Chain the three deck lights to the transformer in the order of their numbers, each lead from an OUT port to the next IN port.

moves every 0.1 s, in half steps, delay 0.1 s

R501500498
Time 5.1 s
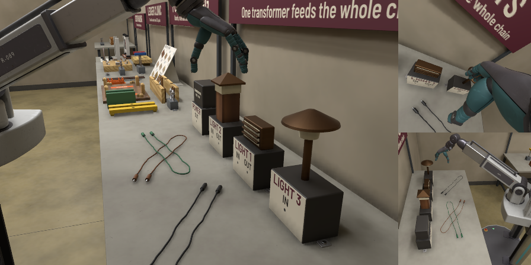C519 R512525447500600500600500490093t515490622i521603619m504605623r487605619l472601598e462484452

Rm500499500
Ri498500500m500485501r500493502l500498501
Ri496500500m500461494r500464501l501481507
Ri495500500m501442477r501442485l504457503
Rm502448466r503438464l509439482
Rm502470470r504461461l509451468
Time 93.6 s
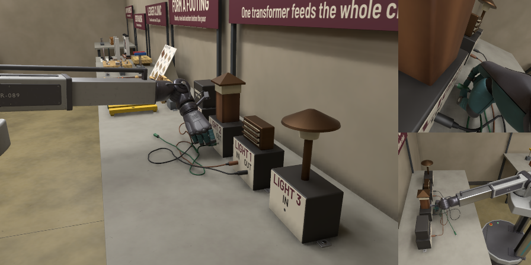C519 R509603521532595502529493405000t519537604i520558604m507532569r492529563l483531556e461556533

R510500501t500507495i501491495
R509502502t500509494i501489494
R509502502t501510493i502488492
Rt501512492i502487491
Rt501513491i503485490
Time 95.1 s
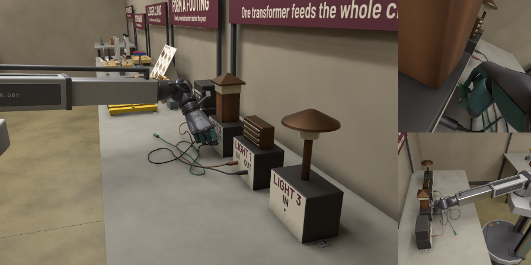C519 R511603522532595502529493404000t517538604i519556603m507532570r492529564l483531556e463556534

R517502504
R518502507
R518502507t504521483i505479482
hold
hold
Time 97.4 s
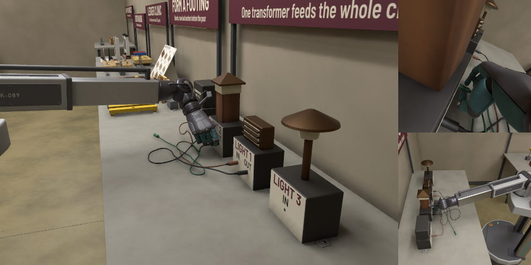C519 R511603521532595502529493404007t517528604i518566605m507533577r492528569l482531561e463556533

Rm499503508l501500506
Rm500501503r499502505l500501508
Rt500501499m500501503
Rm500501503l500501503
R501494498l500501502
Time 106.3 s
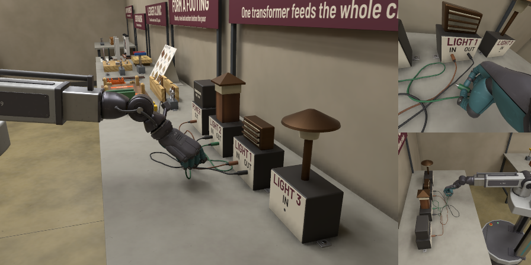C519 R496601471515593533585505448000t518537604i520557603m507533570r492528565l483531557e438551464

R542502397498536499500
R542502397496536499500
R543504398496536499500
R545504397496536499500
R542506397497536500500
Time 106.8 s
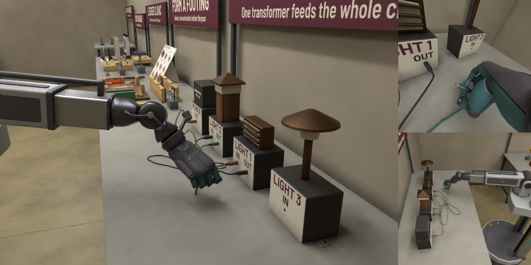C519 R506601446524593526566504425000t518537604i520557603m507533570r492528565l483531557e447552453

R542506397498536499500
R542506397497536497500
R542504400496534499500
R543504405497532500500
R546504426497526500500
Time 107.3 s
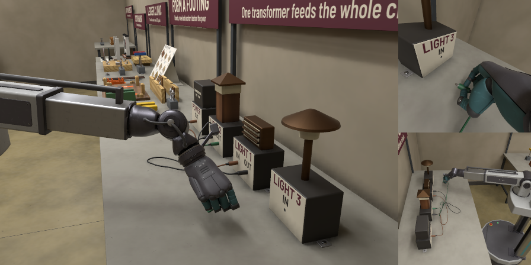C519 R518603416532594515537502407000t518537604i520557603m507533570r492528565l483531557e464554437

R548506452497520500500t501513491i502488492l501500500
R546506479497512500500t501512492i502489493
R538506498
R523504504498500499500
R510500503t501513491l500500501
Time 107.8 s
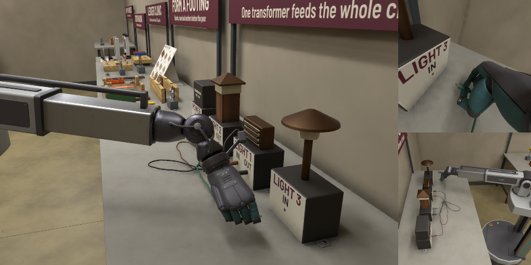C519 R528604410533594510528501404000t518537604i519557603m507533570r492528564l483531556e476555434

Rt501512492
Rt500507495i501494496m500500499r500500498
Rt500506496i501494497
R501502498
hold
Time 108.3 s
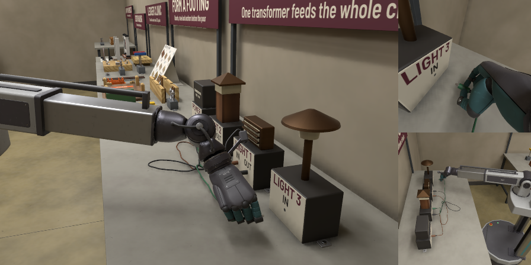C519 R528604411533594510528500404000t518537604i519558604m507533570r492528564l483531556e476555435

hold
R507498501500498500500
R516496506500496500500
R523496506501494498500
R525498508501494498500
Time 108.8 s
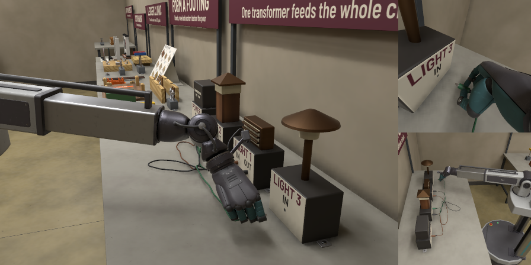C519 R531604412534594511530500405000t518537604i519558604m507533570r492528564l483531556e479555435

R523498506500494500500
R520498507500496500500
R519498505
R517498504501498498500
R517500504i501492495
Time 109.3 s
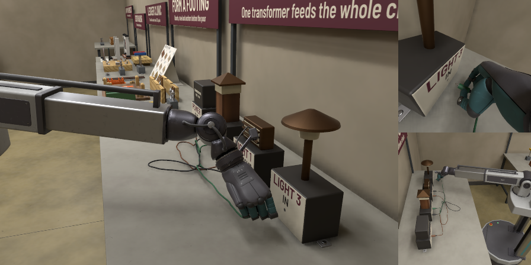C519 R537603414534593512533501406000t518537604i519558604m507533570r492528564l483531556e483555436

R517500504500498500500
R515500504
R512500502
R510500501
R510500501
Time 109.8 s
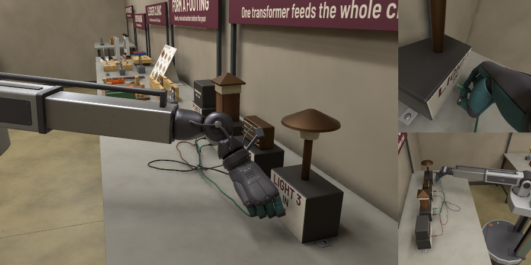C519 R540603415533593513534501406000t518537604i519558604m507532570r492528564l483531556e487555436

R509500502
R509500502
R509500502i502492495
R509500502t501508495i502490493r500501499
Rt502510494i503489492
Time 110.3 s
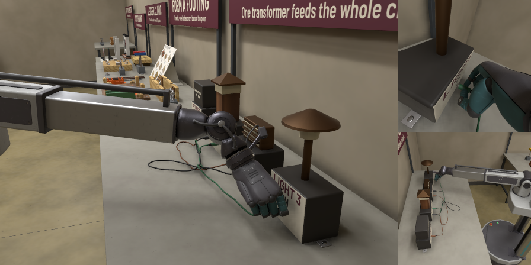C519 R542603415534593513534500406000t517537604i519558603m507532570r492528564l483531556e488555437

R506502502t502511494i503488492
Rt502513492i503487491
Rt502514491i503486490
hold
Rt503514491
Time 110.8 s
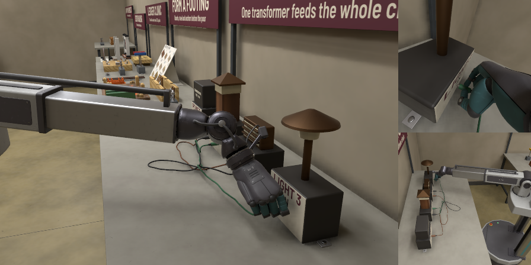C519 R542603415534593513534501406000t517537604i520557602m507532570r492529564l483531556e488555437

R506502502t503517489i503484489m500500501
Rt504520486i504481486
R507502504t504521485i504481485
R509504505t504522484i504480484
R512504505
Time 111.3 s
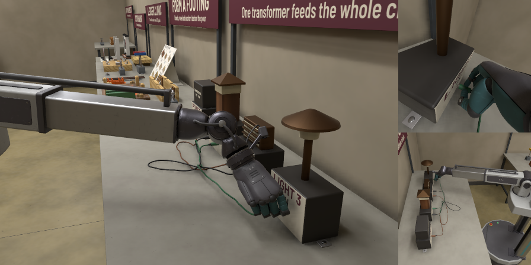C519 R542603415534593513534501406000t517537604i519556602m507532570r492529564l483531556e489555437

R513502506
R515502507
R518504510
R521504512
R521506512
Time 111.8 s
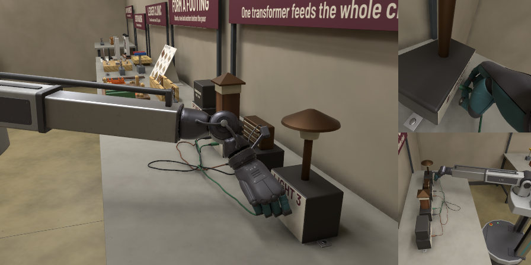C519 R543603415534593513533501406000t514538604i520557603m507532570r492529564l483531556e490555437

hold
R515506510
R509504508
R500502503
R496502499
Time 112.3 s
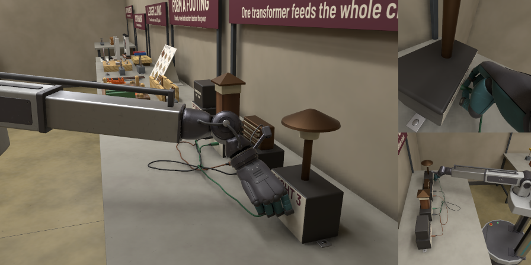C519 R544603416534593513534501406000t514538604i520557603m507532570r492529564l483531556e491555437

R494502498
R496500499
hold
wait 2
Rt502512493i502489493
Rt500500499i500500499r500499500
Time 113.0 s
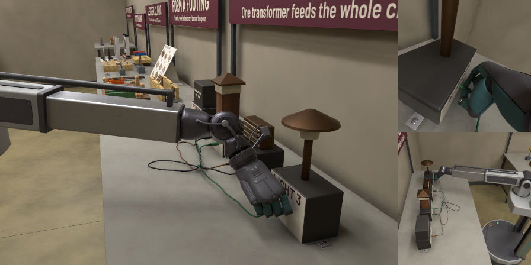C519 R544603416534593513534501406000t516538604i520557603m507532570r492529564l483531556e490555437

Rt500499500i500501500r500499500
Rr500500499
Rt500499499i500501500r500501500
Rt500499499
Rt500495500i500505501m500500501l500500501
Rt500491500i499509502m500501508r499500503l500500502
Rt501488501i498512502m500502509r499499506l500500509
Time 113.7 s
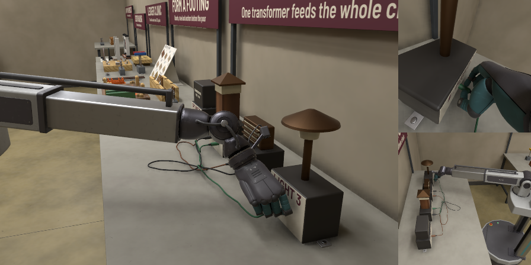C519 R543603416533593513534500406000t516534604i519560603m507532571r492529565l483531557e489555437

Rt500490500i498511501m500502509r499501510l500500506
Rt500491501i498510500m500503508l500501509
Rm500502507r500502505l500501505
Rt500497501r500502504l500501506
hold
